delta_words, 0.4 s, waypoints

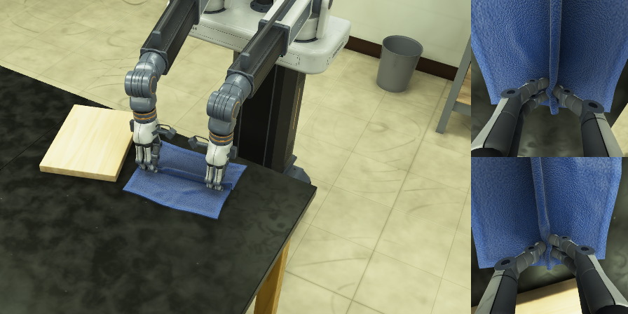R -149 1086 1214, 10 99 -10, -35 -6 -93, 4, tips 0 -14 146, 12 6 149, -12 8 148. L 28 1087 1156, -1 100 -3, 34 3 94, 3, tips 0 13 146, 12 -8 147, -12 -7 147. Camera 1106, 5 65 76, 100 -7 0

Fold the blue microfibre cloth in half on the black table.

R up 43 tipaway 0 close 4t500517492i500484493m500487494 L up 43 tipaway 0 close 3t500489495i500511496m500510496
